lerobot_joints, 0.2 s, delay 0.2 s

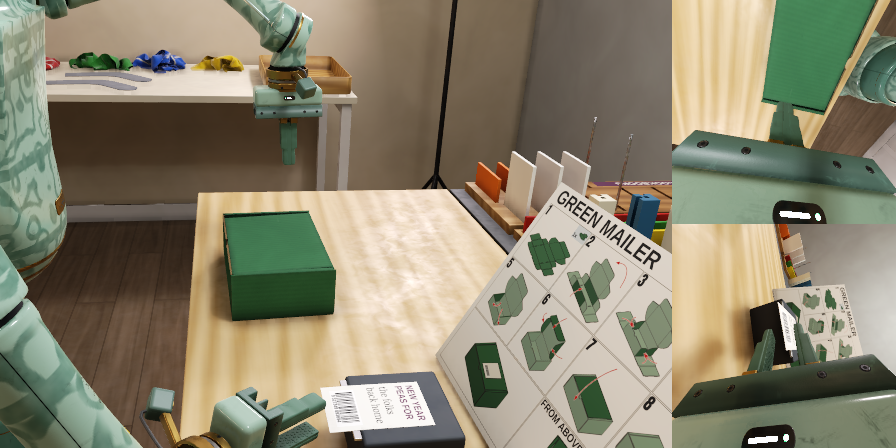R joints 62 71 -119 67 -106 -75 142, 462 -462 82, 79 60 -14, 18 0 98, 28. L joints 111 17 -118 86 129 -78 -6, 515 76 202, 3 -3 -100, -100 0 -3, 0. Torso joints 359. Base. Camera 357 -1014 542, 20 90 -39, 98 -20 4
{"right_j1.pos": 62.1, "right_j2.pos": 70.8, "right_j3.pos": -119.0, "right_j4.pos": 67.1, "right_j5.pos": -106.5, "right_j6.pos": -74.6, "right_j7.pos": 142.4, "right_grip.pos": 25, "left_j1.pos": 111.3, "left_j2.pos": 17.0, "left_j3.pos": -117.9, "left_j4.pos": 86.0, "left_j5.pos": 128.8, "left_j6.pos": -78.5, "left_j7.pos": -5.6, "left_grip.pos": 0, "t1.pos": 359.3, "forward.pos": 0.0, "left.pos": 0.0, "turn_left.pos": 0.0}

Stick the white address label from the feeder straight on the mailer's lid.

{"right_j1.pos": 62.1, "right_j2.pos": 68.1, "right_j3.pos": -118.2, "right_j4.pos": 62.6, "right_j5.pos": -106.5, "right_j6.pos": -75.5, "right_j7.pos": 144.7, "right_grip.pos": 0, "left_j1.pos": 111.3, "left_j2.pos": 17.0, "left_j3.pos": -117.9, "left_j4.pos": 85.9, "left_j5.pos": 128.8, "left_j6.pos": -78.5, "left_j7.pos": -5.7, "left_grip.pos": 0, "t1.pos": 359.3, "forward.pos": -0.1, "left.pos": 0.1, "turn_left.pos": 0.0}
